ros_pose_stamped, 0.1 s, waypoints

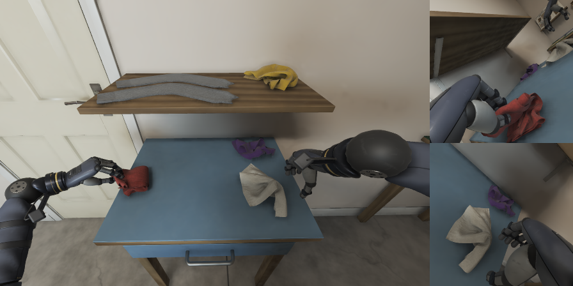R 430 -225 942, 0 0 -100, 100 9 0, 61, tips 15 9 125, 21 85 126, 4 85 125, -12 85 122, -28 87 109. L 520 334 861, 41 -59 -69, -35 60 -72, 3, tips 15 -34 125, 22 -52 126, 4 -51 127, -13 -47 121, -28 -49 110. Base. Head 0 38. Camera 137 0 1308, 79 0 -62, 0 -100 0
right_pose: {position: {x: 0.4303, y: -0.2254, z: 0.9417}, orientation: {x: -0.675, y: -0.737, z: 0.002, w: 0.001}}
right_gripper: {position: 0.0606}
right_thumb: {thumb_x: 0.0147, thumb_y: 0.0091, thumb_z: 0.1246}
right_index: {index_x: 0.0212, index_y: 0.0847, index_z: 0.1256}
right_middle: {middle_x: 0.0037, middle_y: 0.0847, middle_z: 0.1252}
right_ring: {ring_x: -0.0123, ring_y: 0.0848, ring_z: 0.1217}
right_little: {little_x: -0.0276, little_y: 0.0869, little_z: 0.1091}
left_pose: {position: {x: 0.5199, y: 0.3339, z: 0.8612}, orientation: {x: -0.252, y: 0.885, z: -0.370, w: 0.127}}
left_gripper: {position: 0.0030}
left_thumb: {thumb_x: 0.0149, thumb_y: -0.0339, thumb_z: 0.1252}
left_index: {index_x: 0.0219, index_y: -0.0524, index_z: 0.1261}
left_middle: {middle_x: 0.0041, middle_y: -0.0513, middle_z: 0.1273}
left_ring: {ring_x: -0.0125, ring_y: -0.0474, ring_z: 0.1214}
left_little: {little_x: -0.0276, little_y: -0.0489, little_z: 0.1096}
base: {forward: 0.0000, left: 0.0000, turn_left: 0.000}
head: {pan: -0.002, tilt: 0.664}

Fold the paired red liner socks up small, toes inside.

right_pose: {position: {x: 0.4302, y: -0.2253, z: 0.9418}, orientation: {x: -0.675, y: -0.738, z: 0.002, w: 0.001}}
right_thumb: {thumb_x: 0.0149, thumb_y: 0.0091, thumb_z: 0.1243}
right_index: {index_x: 0.0211, index_y: 0.0843, index_z: 0.1257}
right_middle: {middle_x: 0.0037, middle_y: 0.0847, middle_z: 0.1251}
right_ring: {ring_x: -0.0122, ring_y: 0.0849, ring_z: 0.1217}
right_little: {little_x: -0.0275, little_y: 0.0869, little_z: 0.1091}
left_pose: {position: {x: 0.5190, y: 0.3348, z: 0.8603}, orientation: {x: -0.252, y: 0.885, z: -0.370, w: 0.127}}
left_gripper: {position: 0.0000}
left_thumb: {thumb_x: 0.0166, thumb_y: -0.0523, thumb_z: 0.1194}
left_index: {index_x: 0.0204, index_y: -0.0422, index_z: 0.1222}
left_middle: {middle_x: 0.0043, middle_y: -0.0433, middle_z: 0.1233}
left_ring: {ring_x: -0.0124, ring_y: -0.0477, ring_z: 0.1211}
left_little: {little_x: -0.0277, little_y: -0.0498, little_z: 0.1096}
base: {forward: 0.0001, left: 0.0000, turn_left: -0.001}
head: {pan: 0.000, tilt: 0.663}
